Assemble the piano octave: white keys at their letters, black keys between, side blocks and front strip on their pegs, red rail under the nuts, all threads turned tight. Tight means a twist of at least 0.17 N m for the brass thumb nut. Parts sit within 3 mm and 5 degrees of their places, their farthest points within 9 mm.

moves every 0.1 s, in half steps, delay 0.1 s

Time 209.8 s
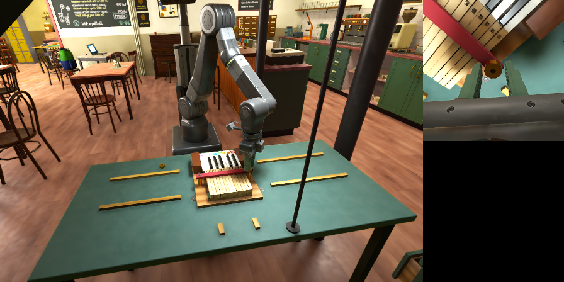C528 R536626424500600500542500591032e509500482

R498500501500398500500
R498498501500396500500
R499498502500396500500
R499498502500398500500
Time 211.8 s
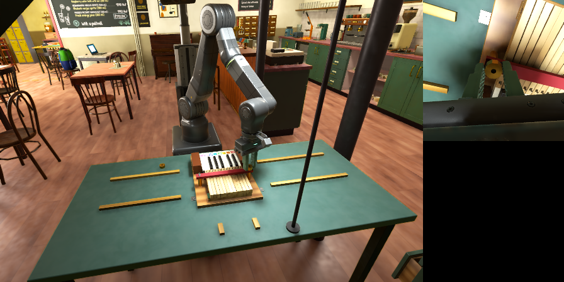C528 R536626425500600500413500450025e509500482

hold
hold
hold
R500498500500528500493
R500498500500558500504
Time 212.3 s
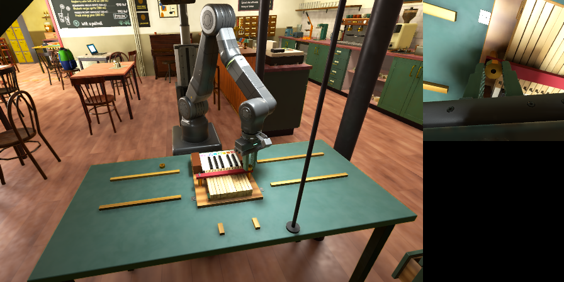C528 R536626425500600500412500452023e509500482

R500498500500580500500
R500498500500594500500
R500498500500602500500
R500498500500604500500
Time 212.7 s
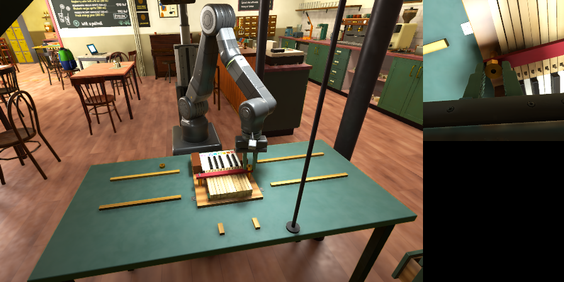C528 R536626425500600500401500514023e509500482

R500498500500604500500
R500498500500604500500
R499498502500604500500
R499498502500604500500
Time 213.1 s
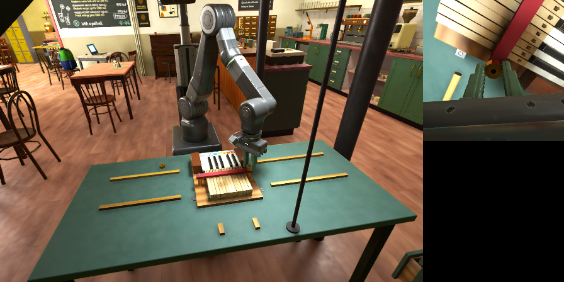C528 R536626425500600500440500580024e509500482

R499498502500602500500
R499498502500602500500
R499498502500604500500
R499498502500604500500
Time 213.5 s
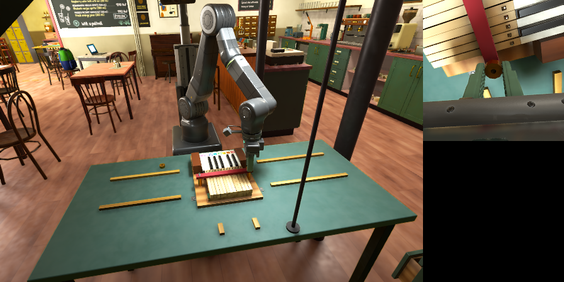C528 R536626424500600500514500599024e509500482

R499498502500602500500
R499498502500602500500
R499498502500604500500
R499498502500604500500
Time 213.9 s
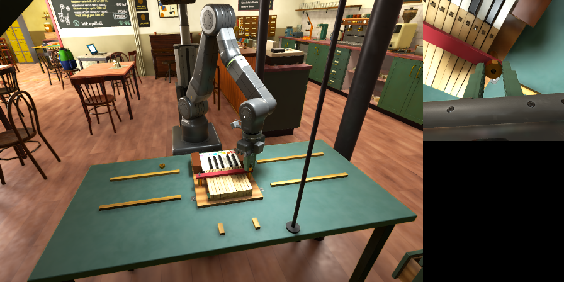C528 R536626424500600500580500561024e509500482

R499498502500602500500
R499498502500602500500
R499498502500604500500
R499498502500604500500
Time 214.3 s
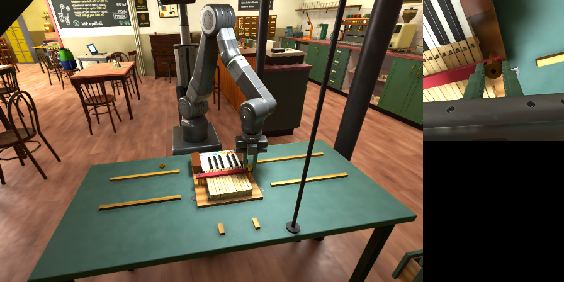C528 R536626424500600500599500487024e509500482

R499498502500604500500
R499498502500604500500
R499498502498602499500
R499498502498602499500
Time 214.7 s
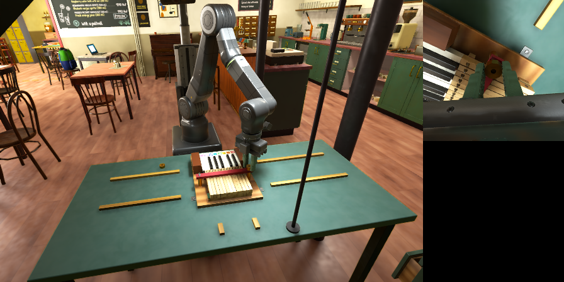C528 R536626424500600500560500420024e509500482

R499498502500604500500
R499498502500604500500
R499498502498602499500
R499498502498600499500
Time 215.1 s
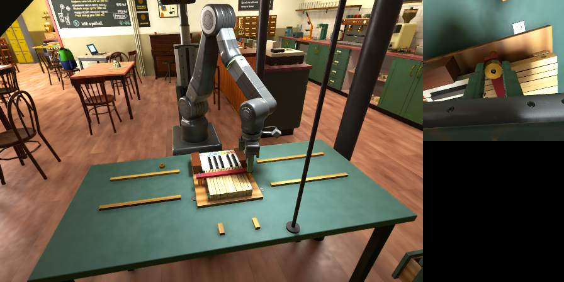C528 R536626424500600500487500401023e509500482

R499498502498584499500
R500498500498560499510
R500496500498532499509
hold
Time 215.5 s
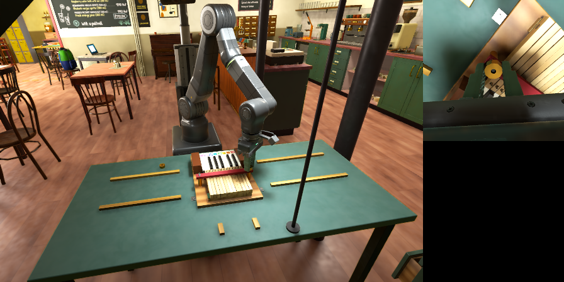C528 R536626424500600500437500423025e509500482

R499498502500502500500
hold
hold
hold
R498500501500472500500
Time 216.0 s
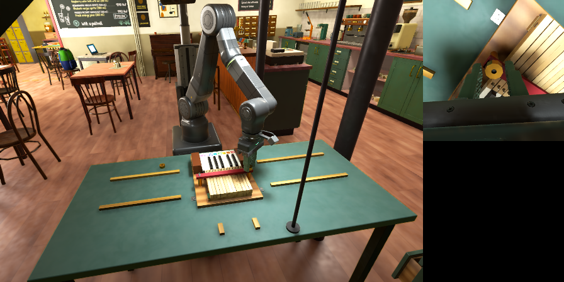C528 R536626424500600500435500424032e509500482

R498500501500442500500
R498498501500420500500
R499498502500406500500
R499498502500398500500
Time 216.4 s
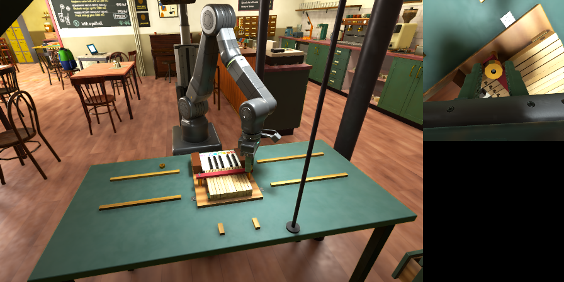C528 R536626424500600500468500405032e509500482

R499498502500396500500
R498498499500396500500
R498500499500398500500
R498500501500398500500
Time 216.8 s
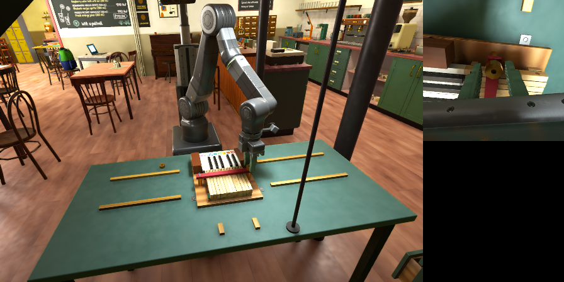C528 R536626424500600500544500410032e509500482

R499498502500396500500
R499498502500396500500
R498498501500398500500
R498498501500398500500
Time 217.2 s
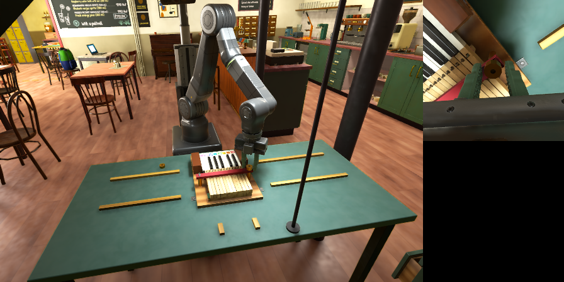C528 R536626425500600500594500467032e509500482

R500498500500396500500
R500500500500396500500
R498500501500398500500
R498498501500398500500
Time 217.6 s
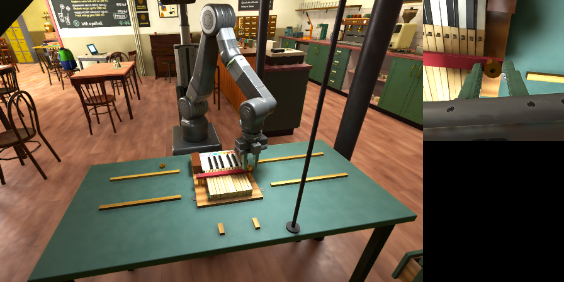C528 R536626424500600499590500543032e509500482

R499498502500396500500
R499498502500396500500
R499500502500398500500
R498500501500398500500
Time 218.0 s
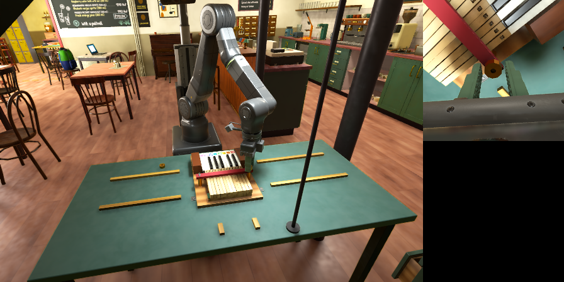C528 R536626425500600500533500594032e509500482

R498498501499396502500
R498498501499396502500
R499498502500398500500
R500498500500398500500
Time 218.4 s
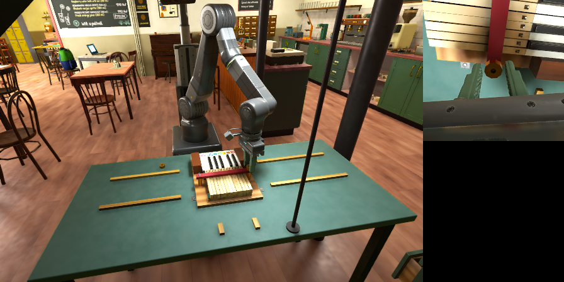C528 R536626425500600500457500590032e509500482

R498498499500396500500
R498500501500396500500
R498500501500398500500
R499498502500398500500
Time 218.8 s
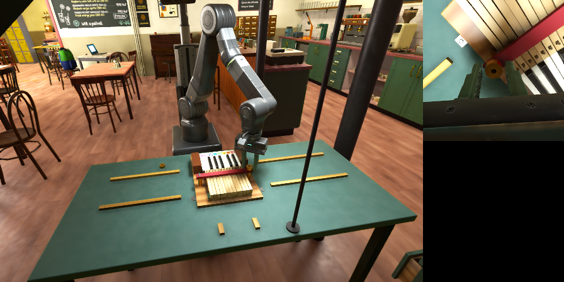C528 R536626424500600500406500533032e509500482

R499498502500400500500
R499498502500416500500
R498500501500440500500
R498498499501468498500
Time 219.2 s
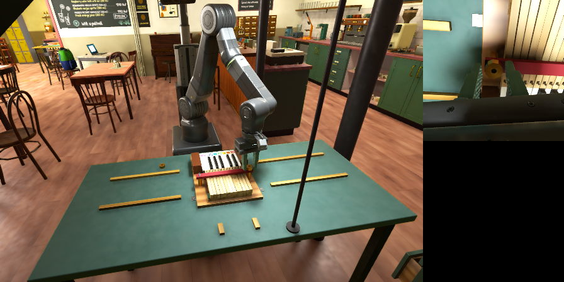C528 R536626425500600500407499463032e509500482

hold
R499498502500498500500
R499500502500500500493
hold
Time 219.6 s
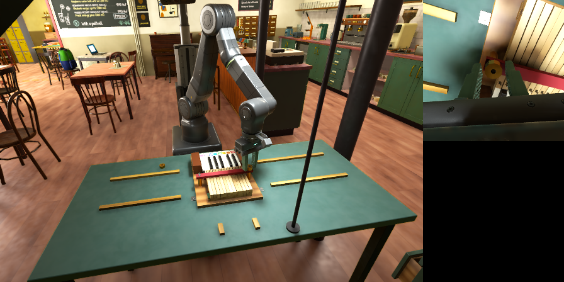C528 R536626424500600500414500450032e509500482

hold
R498498501500500500493
R499498502500500500493
hold
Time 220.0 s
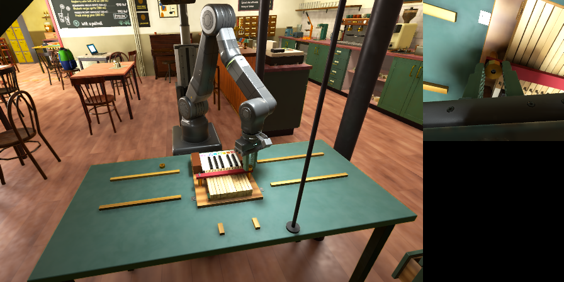C528 R536626424500600500413500450024e509500482

hold
R499498502500500500493
R499498502500500500504
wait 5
R499498502500528500500
R499498502500556500500
R499498502500580500500
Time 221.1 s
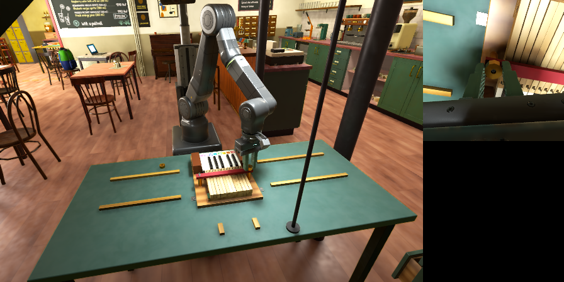C528 R536626424500600500407500463024e509500482

R499498502500596500500
R499498502500602500500
R499498502500604500500
R499498502500604500500
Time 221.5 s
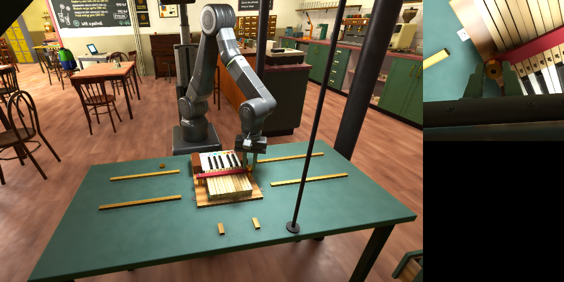C528 R536626424500600500405500532024e509500482

R499498502500604500500
R499498502500604500500
R499498502500604500500
R501498502500604500500
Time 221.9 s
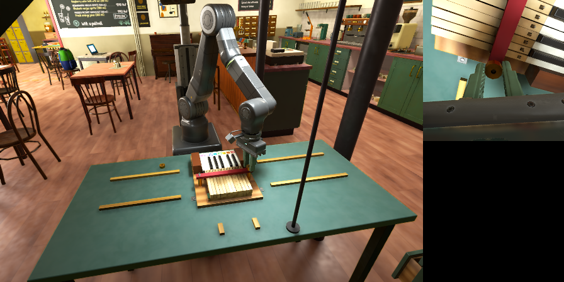C528 R536626424500600500456500590024e509500482

R501498502500604500500
R501498502500604500500
R500498500500604500500
R500498500500602500500
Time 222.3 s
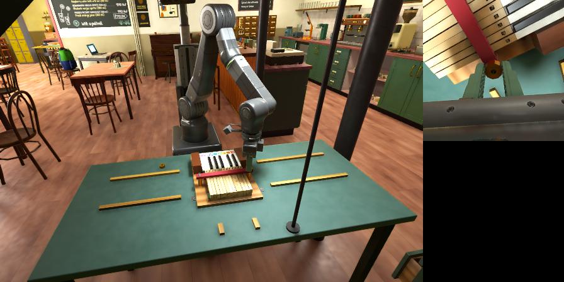C528 R536626425500600500533500594024e509500482

R500498500500602500500
R500498500500604500500
R500498500500604500500
R500498500500602500500
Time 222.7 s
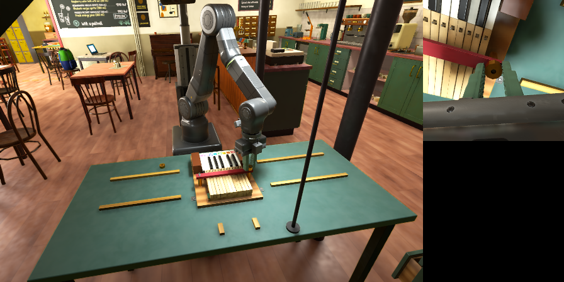C528 R536626425500600500590500544024e509500482

R500498500500602500500
R500498500500604500500
R500498500500604500500
R500498500500602500500
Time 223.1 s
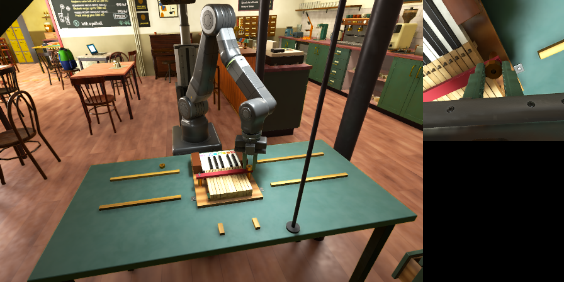C528 R536626425500600500595500468024e509500482

R500498500500602500500
R500498500500604500500
R498498499500604500500
R498498501500602500500
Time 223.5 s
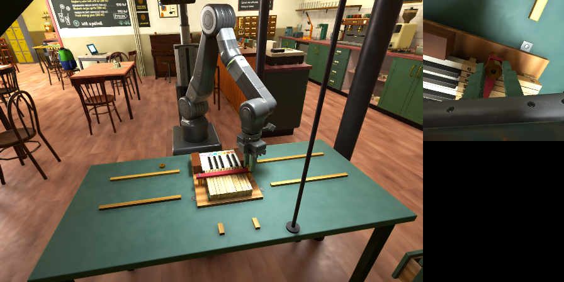C528 R536627425500600500544500410024e509500482

R498498501500602500500
R498498501500604500500
R499498502500600500500
R499498502500582500500
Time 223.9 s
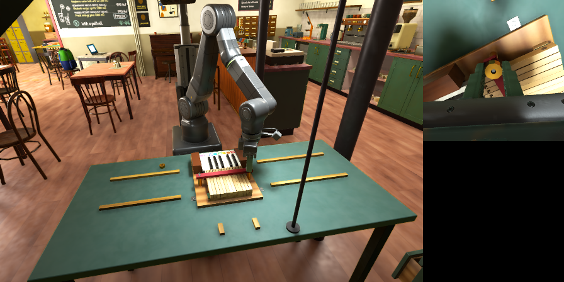C528 R536627424500600500468500405024e509500482

R499496502500562500510
R499496502500534500508
hold
hold
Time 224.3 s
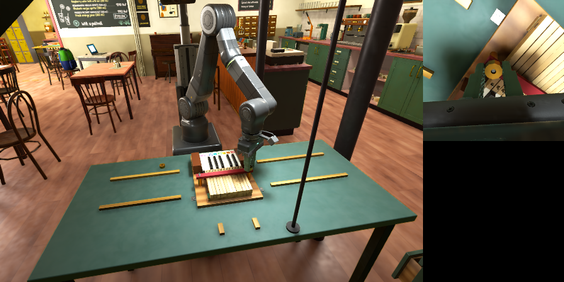C528 R536627424500600500435500424024e509500482

hold
R498500501
hold
hold
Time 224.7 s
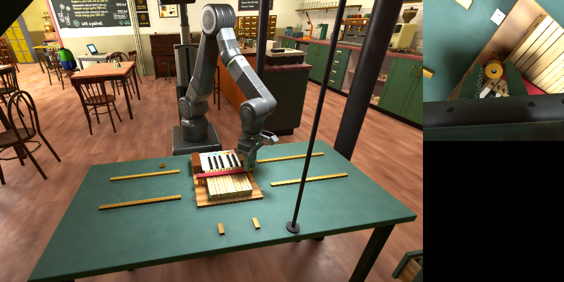C528 R536626424500600500436500424032e509500482

hold
R498498501500474500500
R498498501500444500500
R499498502500420500500
R499498502500404500500
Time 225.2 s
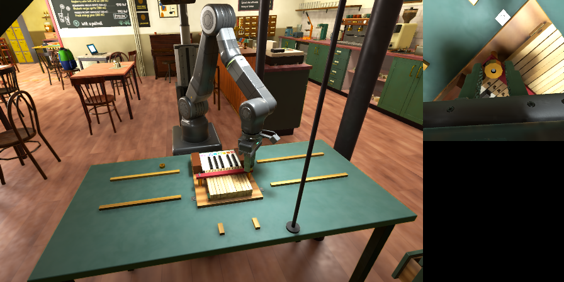C528 R536626424500600500447500415032e509500482

R499498502500398500500
R498500501500398500500
R498500499500398500500
R498498499500398500500
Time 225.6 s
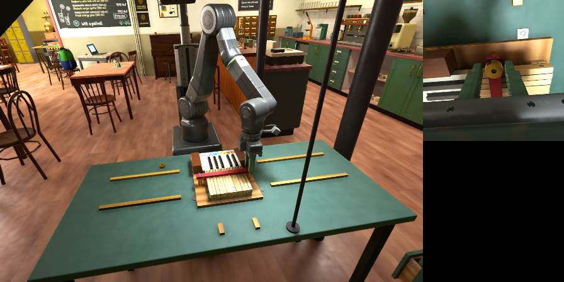C528 R536626425500600500525500403032e509500482

R499498502500396500500
R499498502500396500500
R499498502500398500500
R498498501500398500500
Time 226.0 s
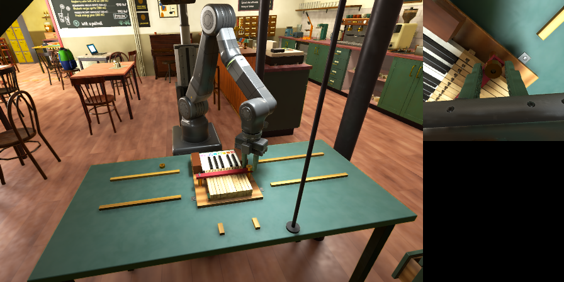C528 R536626425500600500586500449032e509500482

R498500501500396500500
R498500499500396500500
R500500500500398500500
R499498502500398500500
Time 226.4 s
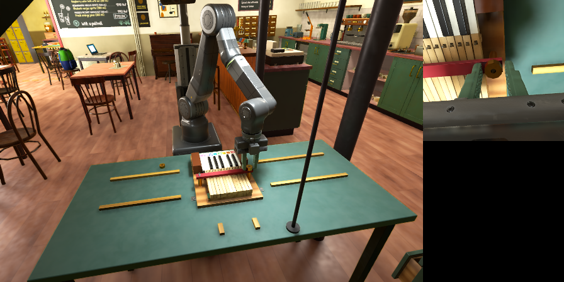C528 R536626424500600500597500525032e509500482

R499498502500398500500
R498498501500398500500
R498498501500396500500
R498498501500396500500
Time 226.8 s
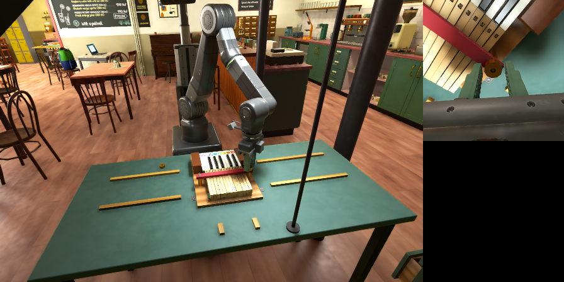C528 R536626424500600500552500586032e509500482

R499500502500398500500
R499500502500398500500
R499498502500396500500
R498498501500396500500
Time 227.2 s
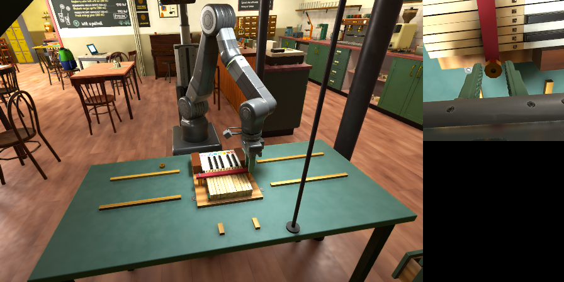C528 R536626425500600500476500597032e509500482

R498498499498398499500
R498500499498398499500
R499498502500396500500
R499498502500396500500
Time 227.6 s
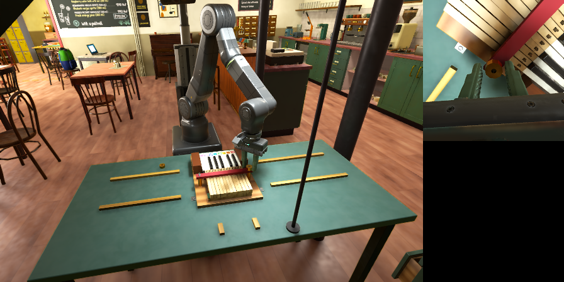C528 R536626424500600500414500552032e509500482

R499498502500398500500
R498500501500402500500
R498500501500418500500
R498498501500438500500
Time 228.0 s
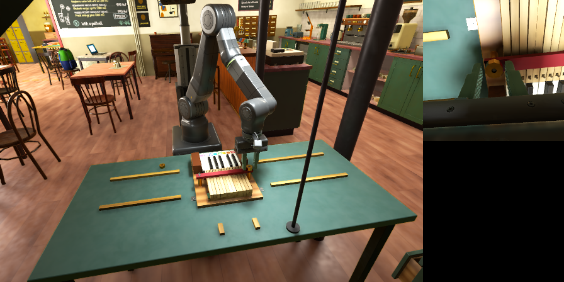C528 R536626424500600500403500477032e509500482

R499498502500466500500
hold
hold
R498498499500500500493
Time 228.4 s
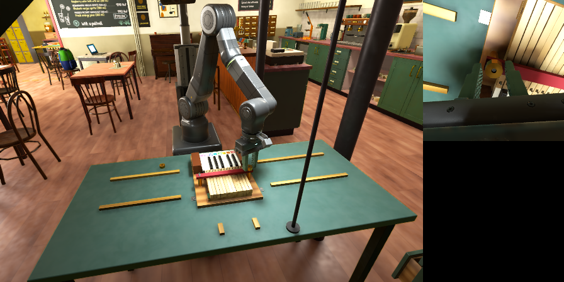C528 R536626425500600500413500450032e509500482

hold
hold
hold
R499500502498500499493
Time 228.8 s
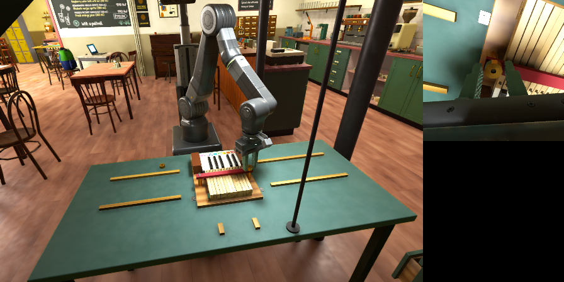C528 R536626424500600500413500450031e509500482

hold
R499500502500500500493
hold
hold
R499500502500528500500
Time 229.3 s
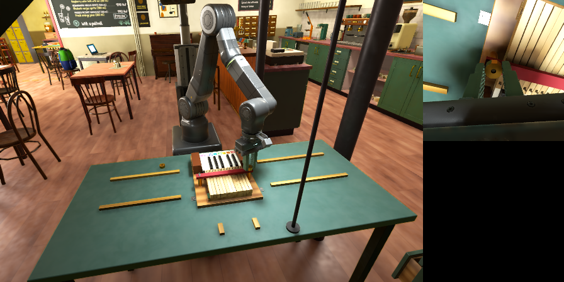C528 R536626424500600500413500450024e509500482

R499500502500558500500
R499500502500580500500
R499500502500594500500
R499500502500602500500
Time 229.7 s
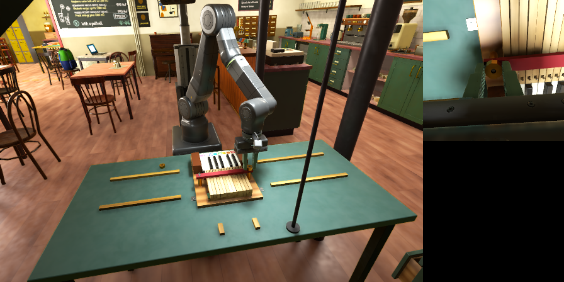C528 R536626424500600500400500495024e509500482

R499500502500604500500
R499500502500604500500
R499498502500604500500
R499498502500604500500
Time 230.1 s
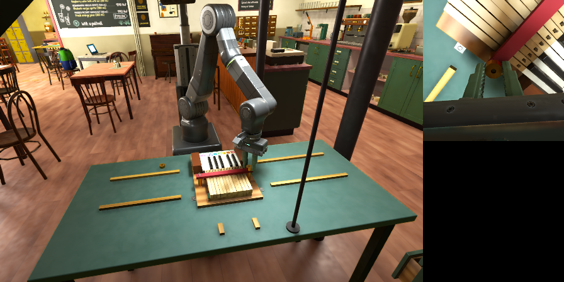C528 R536626424500600500425500567024e509500482

R501498502498602499500
R501498502498602499500
R501498502500604500500
R501498502498604499500
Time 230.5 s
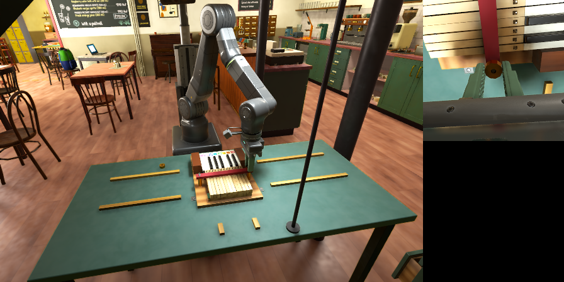C528 R535626424500600500494500600024e509500482

R500498500498602499500
R500498500498602499500
R500498500498602499500
R500498500498604499500
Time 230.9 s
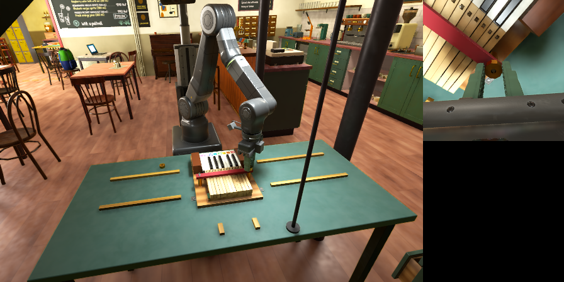C528 R536626425500600500566500575024e509500482

R500498500498604499500
R500498500498602499500
R500498500498602499500
R500498500498604499500
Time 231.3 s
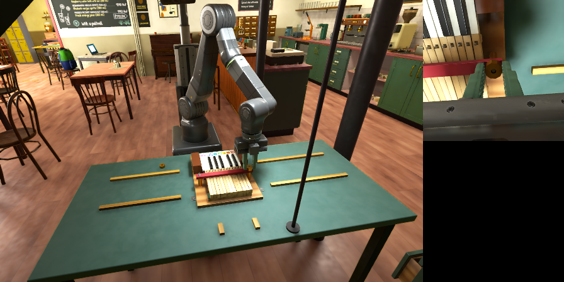C528 R536626425500600500600500507024e509500482

R500498500498604499500
R500498500500604500500
R499498502500600500504
R499498502500576500504
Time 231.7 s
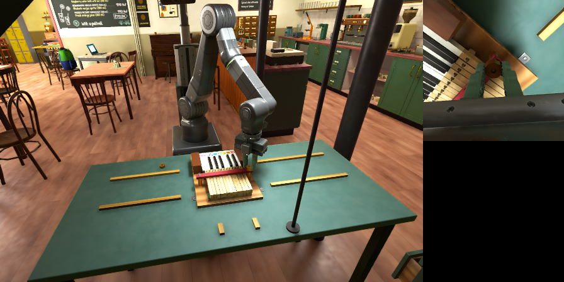C528 R536626424500600500576500436023e509500482

R499498502500470500504
hold
hold
hold
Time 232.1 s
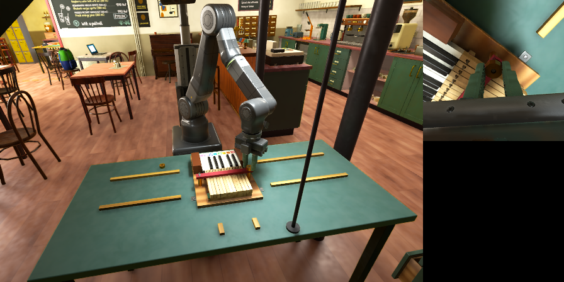C528 R536626425500600500578500438023e509500482

R498498499500496500504
R498498499500504500500
R498498499500526500500
R498498499500546500500
R499498502500552500500
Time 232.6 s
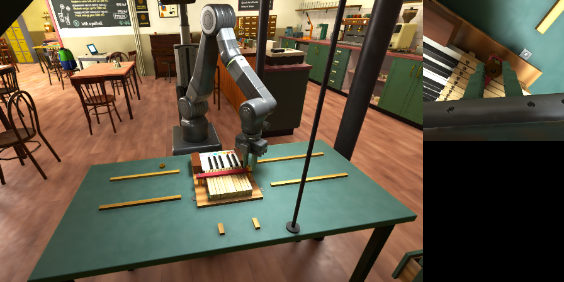C528 R536626424500600500571500429024e509500482

R499498502500544500504
R499500502500526500500
hold
hold
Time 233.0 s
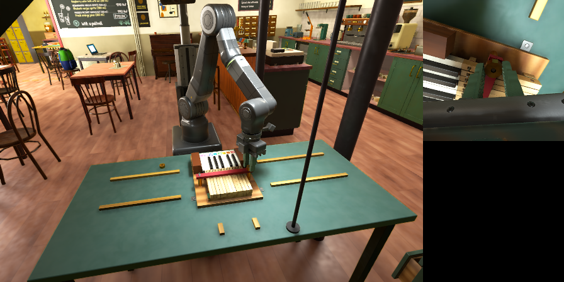C528 R536626424500600500553500415024e509500482

hold
hold
R499500502500504500510
R499500502500504500508
hold
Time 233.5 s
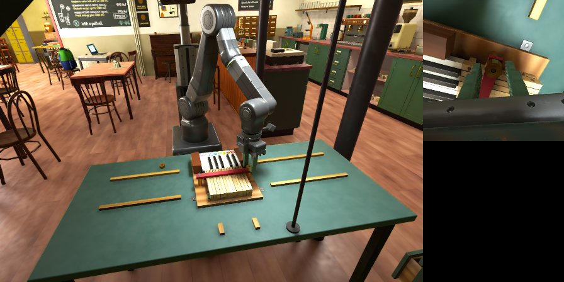C528 R536626424500600500552500414034e509500482

hold
hold
hold
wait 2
R489484503498498499500
